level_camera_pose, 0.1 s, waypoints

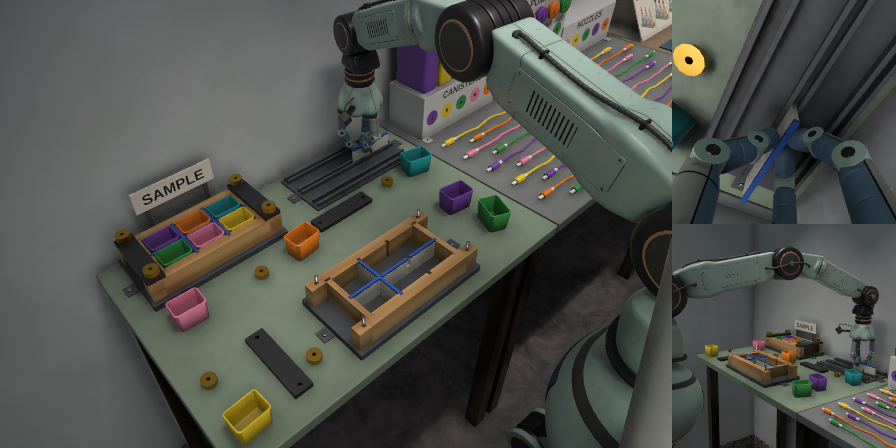R 21 669 998, 0 100 0, -64 0 77, 8, tips 0 -13 147, 10 6 148, -9 6 147. Base. Camera 1496, -3 67 74, 100 5 0
R505667500500600500436500577008t500500500i500500500m500500500 B500500500

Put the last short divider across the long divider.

R505667500500600500437500577003t500501499i500499500m505497499
